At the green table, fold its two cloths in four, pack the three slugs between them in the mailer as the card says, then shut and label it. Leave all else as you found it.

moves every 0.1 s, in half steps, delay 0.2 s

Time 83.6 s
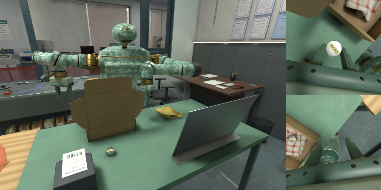C520 R387577440500600500403500525061e333524488 L494590453491599489423500563039e568536464

L405494448492466505500e407496458
L404494443489466507500
L409504446490468505500
L423518453490474505500
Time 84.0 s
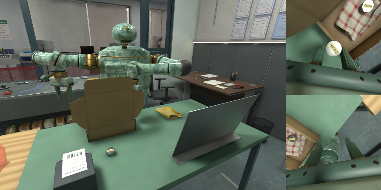C520 R387577440500600500403500525061e333524488 L475590444494599484410501543039e548533455

L448546466492482505500
R502498500 L471572482496490504500
L488584493498496502500
L496580498e498566506
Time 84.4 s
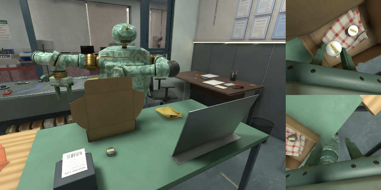C520 R387577440500600500403500525061e333524488 L461597435494597477404501527039e535539452

L500566500
L502552500500500502513
L502530502
hold
